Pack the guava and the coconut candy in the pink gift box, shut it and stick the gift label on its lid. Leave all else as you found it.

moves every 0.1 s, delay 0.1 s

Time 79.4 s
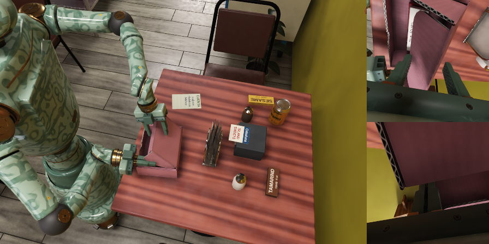C556 R472743366599511494506501600003e404710303 L475730389521594472597476492058e439665472

hold
L500501501500500499488
hold
L500500500500500500500
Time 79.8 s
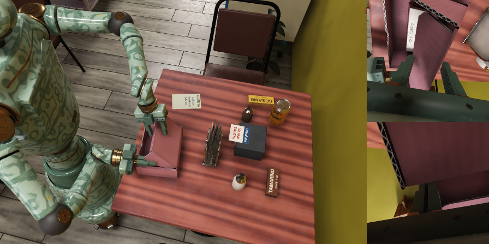C556 R472743366599511494506501600003e404710303 L475730390522594472597475492047e439665472

L500500500
hold
hold
L500500500500500500490
L500500500500500500490
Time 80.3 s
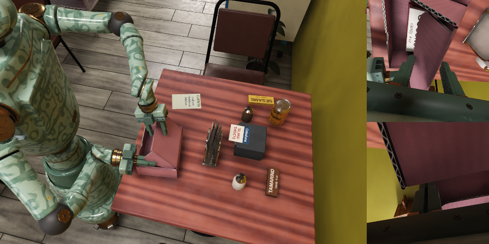C556 R472743366599511494506501600003e404710303 L475730390521594472597476492047e439665472

L499501500500500500490
hold
hold
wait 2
R500499500500500500500
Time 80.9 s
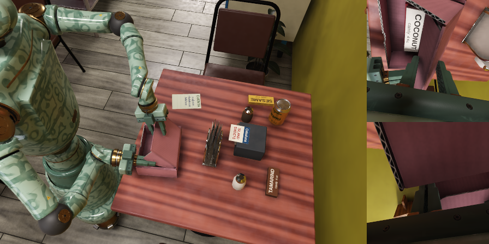C556 R472743366599511494506501600003e404710303 L476730390522593472596475492033e439665472

hold
L499499500500500500500
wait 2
L499500500
hold
R499500500500500500513
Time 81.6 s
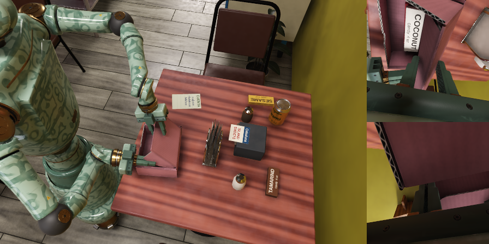C556 R472743366599511494506501600003e404710303 L476730390522593472596475492032e439665472

hold
hold
hold
R497499500
R490499501
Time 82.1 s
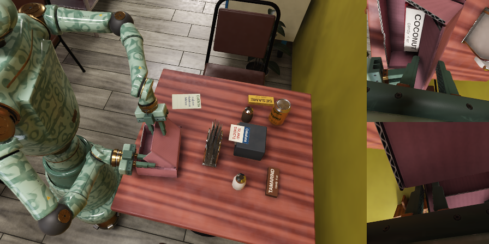C556 R472743366599511494506501600016e404710303 L476730390522593472596475492032e439665472

R481498502
R472497502
R469496502e487506497
R474497502e490505498
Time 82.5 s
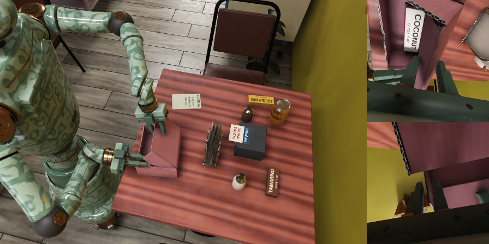C556 R461742367599511494506501600016e399712301 L476730390522593472596475492032e439665472

R483498499e492502497
R491499490e493496492
R495499479e493488484
R496500467e490480476
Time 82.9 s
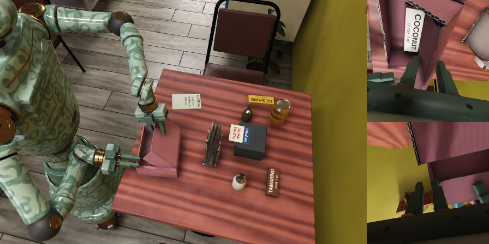C556 R456741362599511494506501600016e396711297 L476730390522593472596475492032e439665472

R496499458e487474471 L498501500500500499500
R496499456e486471471 L495506500500500495500
R496499460e486473476 L490511501499500491500
R497499470e489480484 L486517501499500488500
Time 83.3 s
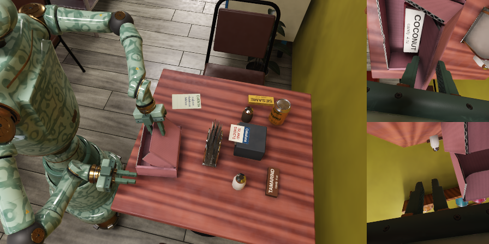C556 R455741345599511494506501600016e390699286 L474732390529591472594467492032e439665474

R498500481 L485521501499500486500
R500500491 L486523501498500484500
L488524501498500483500
L490523501498500484500
